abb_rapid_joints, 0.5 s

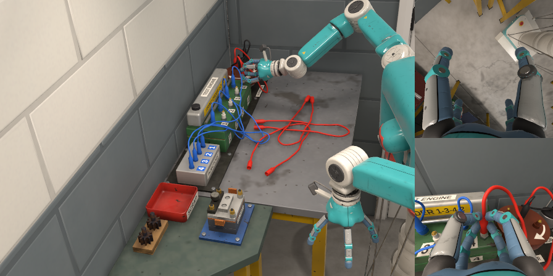R joints 55 98 -83 106 -15 -44 -98, 542 -612 951, 90 -38 -22, -42 -58 -70, 14, tips 0 -11 122, 11 0 122, 0 16 122, -16 0 122. L joints 120 97 -111 132 -71 78 -39, 328 346 985, -1 -1 -100, -1 -100 1, 126, tips 0 73 123, 73 0 123, 0 -73 123, -73 0 123. Torso joints 386. Base. Camera 528 1243 1881, 8 -83 -55, -100 -4 -9
T_ROB_R: MoveAbsJ [54.8,98.2,-82.6,106.0,-15.0,-44.3,-98.2], vmax, fine, tool0;
T_ROB_R: g_MoveTo 13.6;
T_ROB_R: Set_thumb [0.0,-11.3,122.0];
T_ROB_R: Set_index [10.9,0.0,121.9];
T_ROB_R: Set_middle [0.0,15.7,122.1];
T_ROB_R: Set_ring [-16.0,0.0,122.3];
T_ROB_L: MoveAbsJ [120.3,96.9,-110.6,132.3,-71.0,78.1,-38.8], vmax, fine, tool0;
T_ROB_L: g_MoveTo 126.1;
T_ROB_L: Set_thumb [0.0,72.7,123.1];
T_ROB_L: Set_index [72.8,0.0,123.1];
T_ROB_L: Set_middle [0.0,-72.8,123.1];
T_ROB_L: Set_ring [-72.8,0.0,123.1];
Set_torso [386.2];
Set_base [0.0,0.0,0.0];

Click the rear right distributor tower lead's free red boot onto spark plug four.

T_ROB_R: MoveAbsJ [55.1,98.5,-82.4,106.2,-14.5,-44.3,-98.8], vmax, fine, tool0;
T_ROB_R: g_MoveTo 0.0;
T_ROB_R: Set_thumb [0.0,-1.0,114.7];
T_ROB_R: Set_index [-6.4,0.0,109.7];
T_ROB_R: Set_middle [0.0,-2.9,110.5];
T_ROB_R: Set_ring [3.6,0.0,110.3];
T_ROB_L: MoveAbsJ [120.2,97.1,-110.6,132.4,-71.1,78.0,-38.8], vmax, fine, tool0;
